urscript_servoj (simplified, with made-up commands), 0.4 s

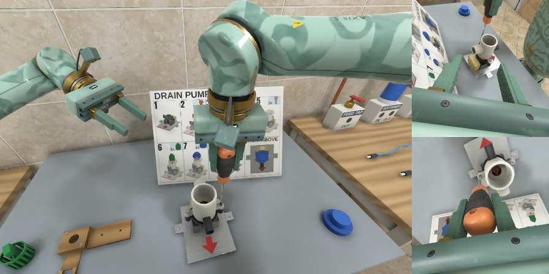R joints 125 12 -94 99 -101 107 -140, 433 6 230, 0 0 -100, -20 98 0, 33. L joints 93 58 -69 84 -69 106 -108, 503 224 262, -23 -85 -47, -97 26 0, 54. Torso joints 242. Base. Head 8 39. Camera 193 11 487, 77 10 -63, 13 -99 0
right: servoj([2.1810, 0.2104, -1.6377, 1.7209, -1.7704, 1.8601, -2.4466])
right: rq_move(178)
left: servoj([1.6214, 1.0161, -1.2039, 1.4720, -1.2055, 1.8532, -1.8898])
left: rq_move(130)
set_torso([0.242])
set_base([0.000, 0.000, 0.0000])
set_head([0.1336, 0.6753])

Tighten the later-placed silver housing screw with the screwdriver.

right: servoj([2.1446, 0.2056, -1.6092, 1.7119, -1.8178, 1.8943, -1.6343])
right: rq_move(201)
left: servoj([1.6219, 1.0151, -1.2042, 1.4703, -1.2060, 1.8542, -1.8903])
set_base([0.000, 0.000, -0.0003])
